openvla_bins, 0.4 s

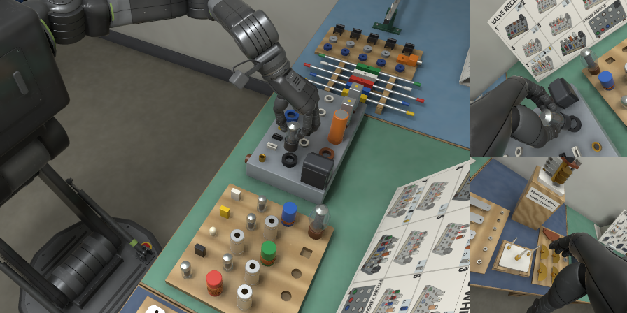R -325 282 496, 1 64 77, 72 53 -45, 96, tips 15 -12 123, 21 106 124, 4 106 125, -13 107 122, -28 104 102. L 124 -56 908, 1 64 77, -88 -36 31, 20, tips 15 -28 124, 24 -61 125, 7 -64 125, -10 -43 56, -22 -42 51. Base. Camera 807, -1 -64 -77

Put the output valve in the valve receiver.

128 128 128 128 128 128 255 128 128 128 128 128 128 128 128 128 128 128 128 128 128 128 128 134 135 128 128 128 14 128 128 128 128 128 128 128 128 128 128 128 128 128 128 128 128 128 128
